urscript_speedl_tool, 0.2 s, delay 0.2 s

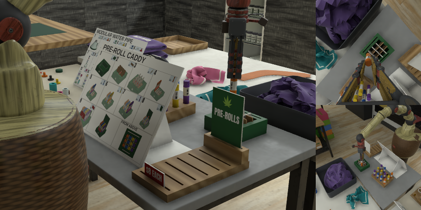R 249 407 1424, 0 100 0, -13 0 -99, 20. Base. Camera 598, 0 35 94, 100 0 0

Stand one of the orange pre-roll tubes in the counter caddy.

speedl(in_tool([0.000, 0.000, 0.093, 0.00, 0.00, 0.00]), a=5)
rq_move(227)
set_base([0.000, 0.000, 0.00])
